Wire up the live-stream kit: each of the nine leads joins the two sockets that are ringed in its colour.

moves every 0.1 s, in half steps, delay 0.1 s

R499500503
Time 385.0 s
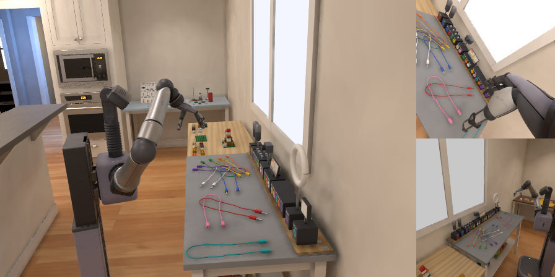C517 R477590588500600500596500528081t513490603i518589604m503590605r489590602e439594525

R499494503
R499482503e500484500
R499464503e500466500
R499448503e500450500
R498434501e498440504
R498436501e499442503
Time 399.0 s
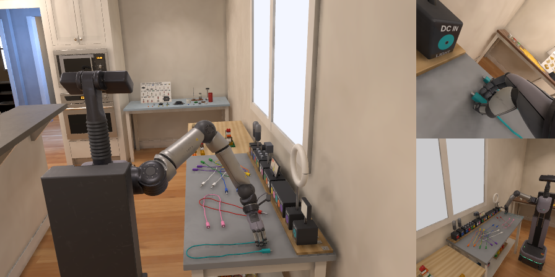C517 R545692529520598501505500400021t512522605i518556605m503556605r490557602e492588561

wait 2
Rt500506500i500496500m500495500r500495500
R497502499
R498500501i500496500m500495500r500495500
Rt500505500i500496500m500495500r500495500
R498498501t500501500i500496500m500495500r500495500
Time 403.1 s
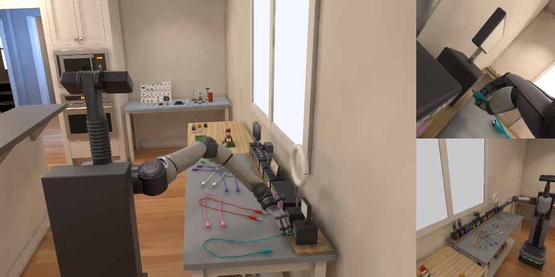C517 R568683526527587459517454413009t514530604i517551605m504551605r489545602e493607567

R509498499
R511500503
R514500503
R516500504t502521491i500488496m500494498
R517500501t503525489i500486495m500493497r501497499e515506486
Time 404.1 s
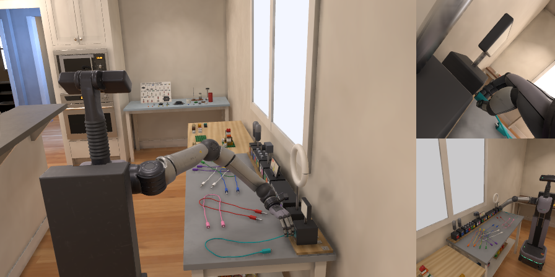C517 R571683527526587458517453413008t508530604i516551605m503551605r489547603e497609564

R531504509
R532506511
R535506512
R507506500500500500500
R504504502500496500500
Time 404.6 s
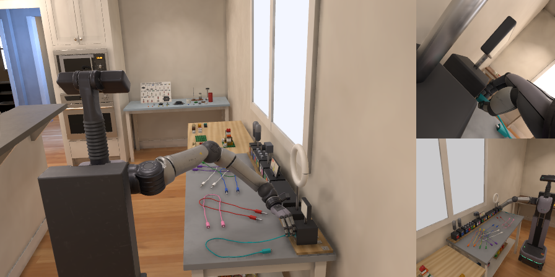C517 R572683527525587458516453413008t504530603i517550605m503551605r488550603e498611563

hold
hold
R509502504502498499500
hold
R509502504502498499500
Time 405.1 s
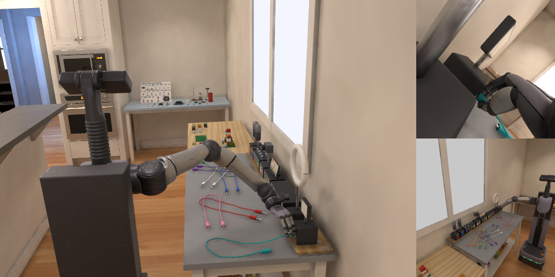C517 R572683527526587458517453413008t506530604i517550605m503551605r488548603e497610564

R502500503
R494500501502496499500
R493498500
Rt507527488r501495498
hold
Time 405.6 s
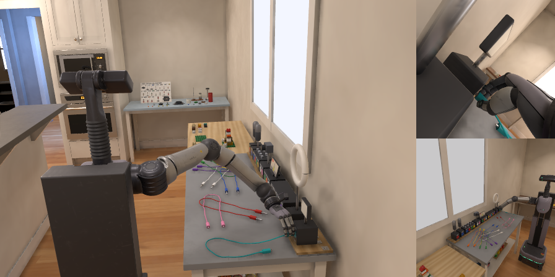C517 R571683527526587459518454413008t509530604i517551605m503551605r489547603e496608565

Rt505525488r501497499
Rt503519492i500489496m500494497r501498499
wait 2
R495500499
R492500498
R490498499
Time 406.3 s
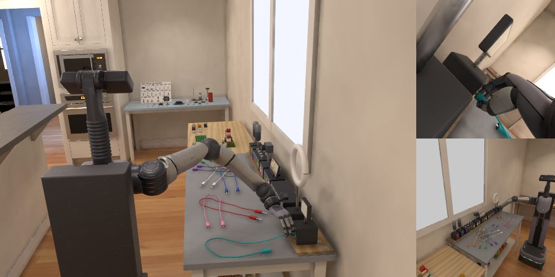C517 R571683527527587459518454413009t509529604i518551605m503551605r489547603e495608565

R492498498t502522491i499487495
Rt502524489i498485494m501493497
Rt502527488i498484494m501492497
Rt502520493i499488496m501494498
Rt502519493i500489496
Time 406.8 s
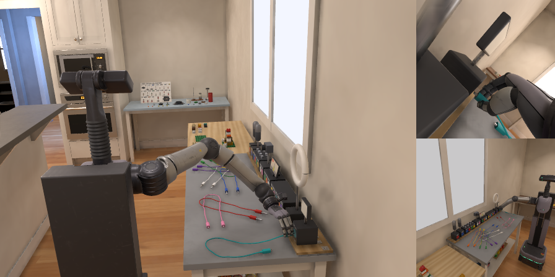C517 R570683527527587459518454413008t507530604i517550605m504551606r489549603e495608566

Ri500490496
hold
hold
R474494499502504499500
R450490498501508497500t503518493i499491497r500497499
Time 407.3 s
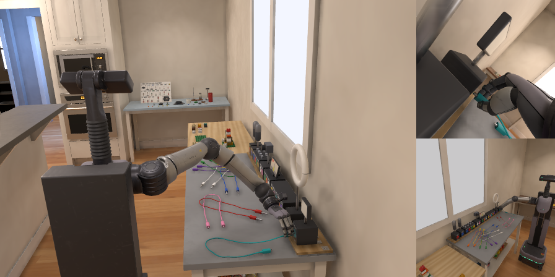C517 R569683527526587459518454413009t507529604i518550605m504551606r489549603e494607566

R425480496501514497500
R415472495499520498500i499492497m499495498
R425472496500520500500t502517494e472458512
R441478496500518500500
R460484496500512500500
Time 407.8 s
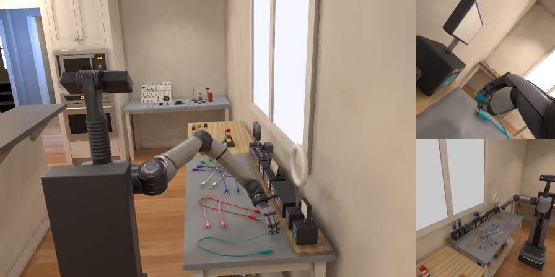C517 R554678526523587456507454411009t506529604i518550605m503551606r489549603e488600570

R475490497500508500500
hold
R493496500
hold
R496498500
hold
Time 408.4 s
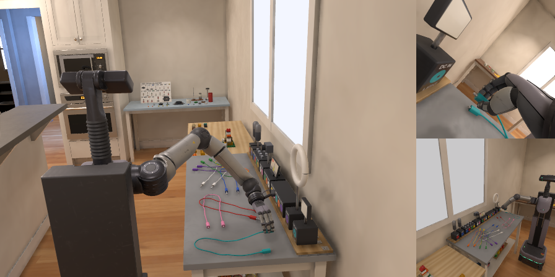C517 R551677526521587456504454411009t506529604i518550605m503551606r489549603e486598571

R497498499
hold
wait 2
R495498499512500500500
R491496496526500501500
R486496492545502501500
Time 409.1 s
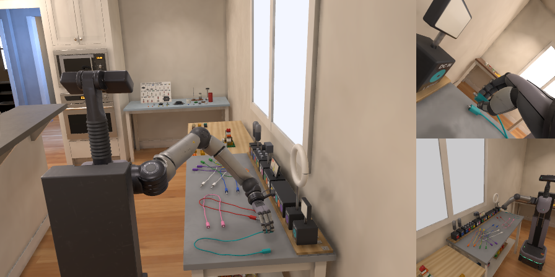C517 R551677526521589461504459409009t506529604i518550605m503551606r489549603e486595570

R481496492559502502500
R475504506562500502500
R472518524558500503500e512432442
R474540539538500501500e514476468
R480558540
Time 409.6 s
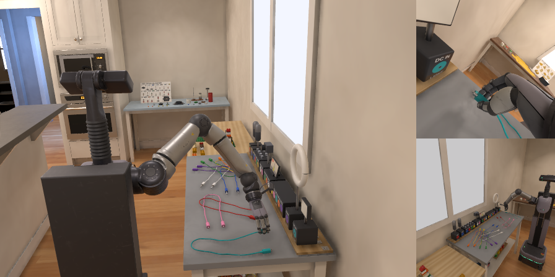C517 R546680529519598498503497400009t506529604i518550605m503551606r489549603e488581560

R489564525507500500500
R497558502
R501544490t501517494m501494498
R501528486
R499514491
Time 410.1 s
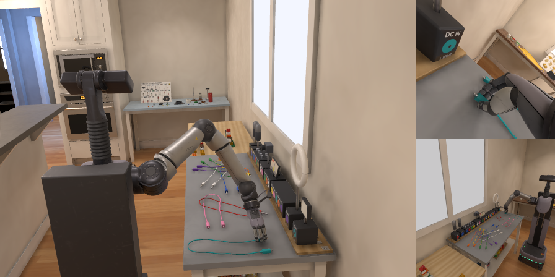C517 R546692531519598501503500400009t506529604i518550605m504551606r489549603e492588561

R500506496
hold
Rt502518493i499491497m500494497
R499500498t503520492i499490496
Rt503523491i499489496m500493497
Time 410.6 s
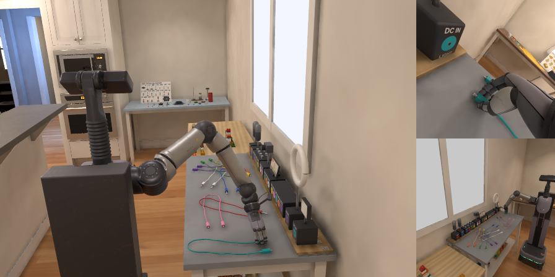C517 R546692530519598501503500400008t506529604i517550605m504551605r489549603e492589561

Rt501512496i500494498m500496499r500498500
R499502498t500499500i501500500m500500501r500500501
Rt500498500i500502500m500501500r500502500
Rt500498500i500503500m500503500r500504500
R498500501t500498500i500504500m500505500r500506500
R498498501t502492500i500508500m500510500r499512500
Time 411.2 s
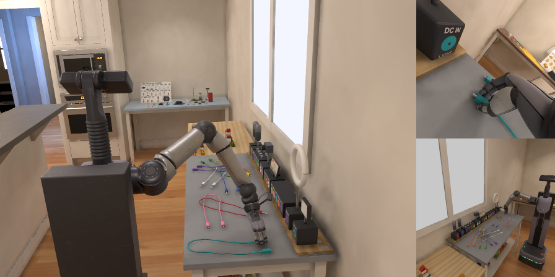C517 R546692530519598501503500400013t506526604i517552605m504551605r489549603e492589561

R497486499t504487500i500512500m500516500r500517499
R499468498t505490500i500509500m500515499r500515499
R497448499m500506500r501508499
R493434500t503498500m500499500r501501500
R486438499500498500500r501498501
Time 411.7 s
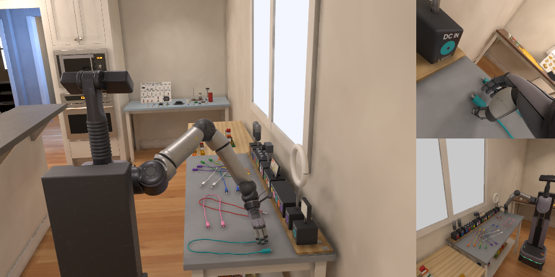C517 R546687530519598501503500400039t511514604i518564605m503568605r489567601e490584560

R476456498t501500500e475462494
R471476499498498501500e481476500
R477490500m500499500
R484496500500498500500
hold
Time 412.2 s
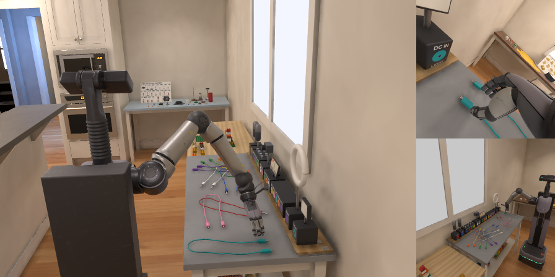C517 R541680530519598501505500400038t512514604i518564605m504565605r490565602e485578560

hold
hold
hold
hold
R507522500499502498500t500505500i500496500m500496500r500495500
R516544500
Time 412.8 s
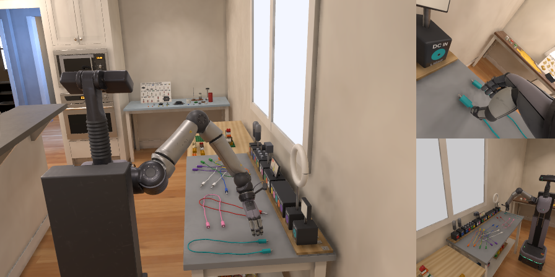C517 R541681530519598501505500400036t512515604i518563605m504564605r490564602e485578560

R521558499499504498500i500496500m500496500r500494500
R516556500t500504500i500496500m500496500r500495500
R507544500500502500500i500496500m500496500
R500530500t500503500
R497516499t501504499i500498500m500499500
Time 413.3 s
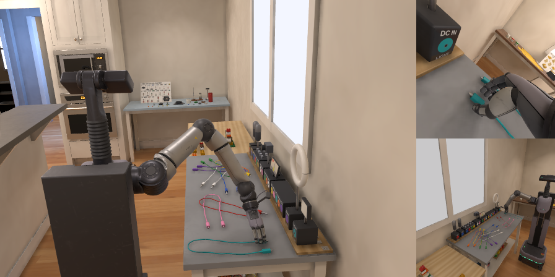C517 R544691530519598500503499400024t512520604i518557605m504558605r490557602e490587562

Rt500502500m500499500
Rt501506499i500497500m500498500
Rt500500501i500500501m500499500
Rt500506499i500496499m500498500
Rt500497501i500501500m500501500
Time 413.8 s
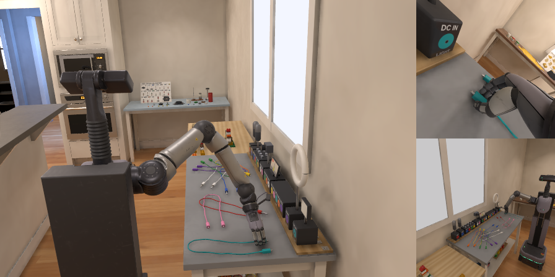C517 R544692530519598500503500400017t513525604i517554605m504555605r490557602e491589563

Rt500503500i500495500m500496500r500494500
R498500501i500497500m500496500
Rt500504500i500495500m500496500r500494500
Rt500499500i500498500m500496500r500494500
R497498499i501500500m500496500r500494500
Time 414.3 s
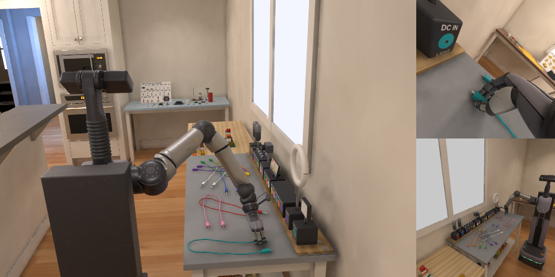C517 R544692530519598500503499400012t513527605i518551606m504551605r490550603e491589563

Rt500501500i500498500m499500500
R500494500t501513496i499493498m500499499r500499500
R500488500t502523491i499487495m500497498r500499500
R499480498t503528488i499484493m501493497
R497470499t503525489r500495498e496476489
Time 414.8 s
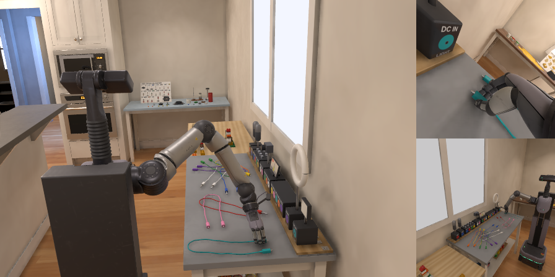C517 R544692530519598500503500400009t513529604i518550606m503550605r490546603e491588563

R497460499t503526489i499483493
R497450499t503526488m500492497r501495498
R501450497496500500500i500482493
R503456498488500500500
R507468496481500500500
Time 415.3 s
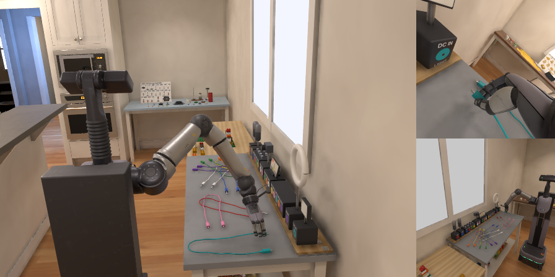C517 R544682530519598498503498400008t515529604i519550606m504549605r490544602e488581561

R511480496476500498500
R514488496474498499500t502528487m500492496
R513492495471498499500
R513492495471498499500
R510494494471500499500
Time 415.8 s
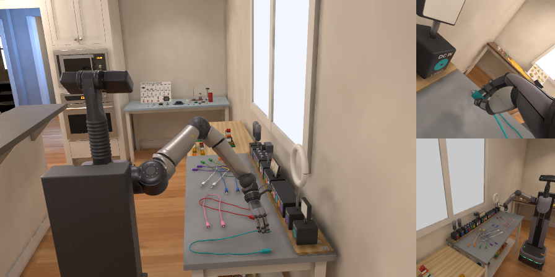C517 R547679528520596480504479402008t515529604i519550606m503549605r490544602e486587566

R510494494474500499500e503536517
R510494494474500499500e504536514
R512494493476498498500e505538513
R510494494477500497500e503536512
R507496496481500500500
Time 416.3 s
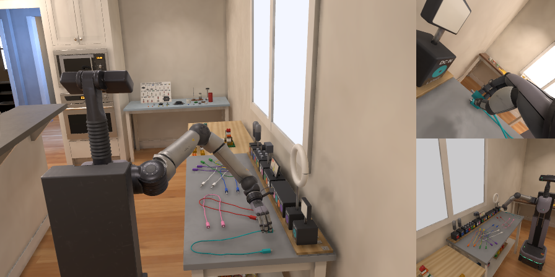C517 R550678527521591464504462407008t515529604i519550606m503549605r490544602e486593569

R505496497486500499500
hold
R501498497495500499500
R499498498
hold
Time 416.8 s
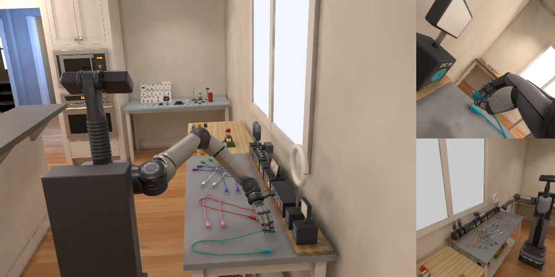C517 R551678526521587456504455411008t515529604i519550606m503549605r490544602e486598571

hold
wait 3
R516504500498494501500
R535512500499488503500
R557520501499482503500
R567524502499482503500
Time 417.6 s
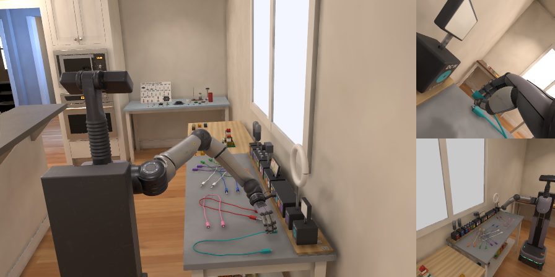C517 R556680526522587457509454412008t515529604i519550606m503549605r490544602e488601570

R564520501499484503500
R552512501
R536504502500494500500
R523500500
R513498499
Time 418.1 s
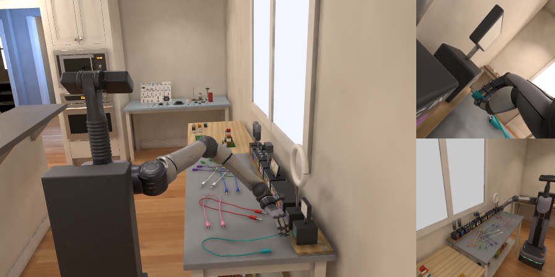C517 R566683527524587458516454413008t515529604i519550606m503549605r490544602e493607567

hold
hold
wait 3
R500498500502504499500
R503498501
R507498500
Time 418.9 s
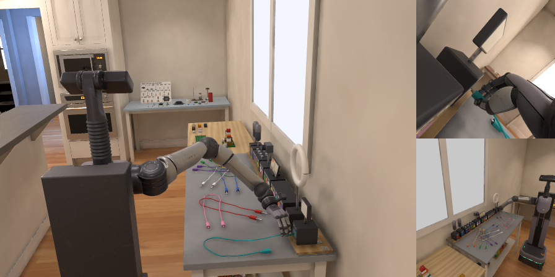C517 R568683527524587458515454413008t515529604i519550606m503549605r490544602e494607566

R510498501
R511498503
R514500503
R515500502e513506487
R518502503
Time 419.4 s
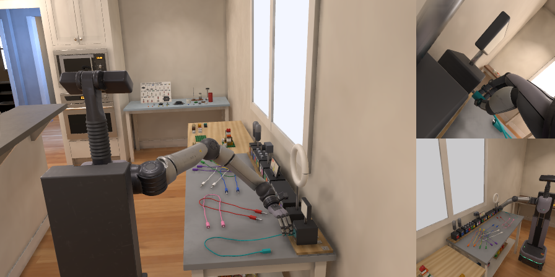C517 R569682527524588458514454412008t514529604i519550606m503549605r490544602e496609565

R519502505
R522502505
R523502507
R523504507
R526506508
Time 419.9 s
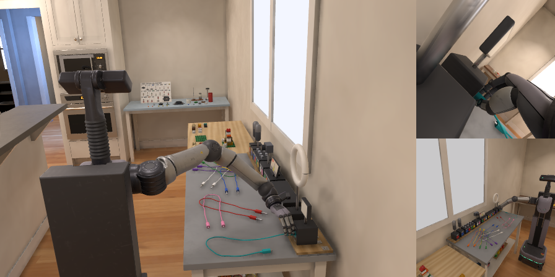C517 R571682527523587458513454412008t513529604i519550606m503549605r490544602e498610563

R528506509
R530506510
R532508511
R537508511
R505506501500498500500
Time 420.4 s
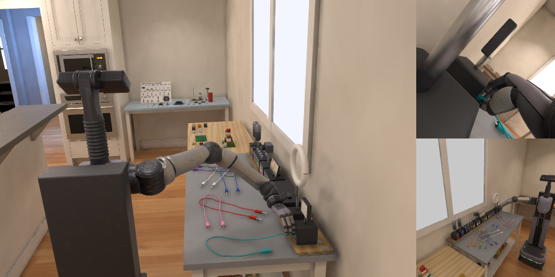C517 R572682528523587457512454412008t509529604i518550606m503550605r490545603e499612562

hold
hold
hold
R508504502502496499500
hold
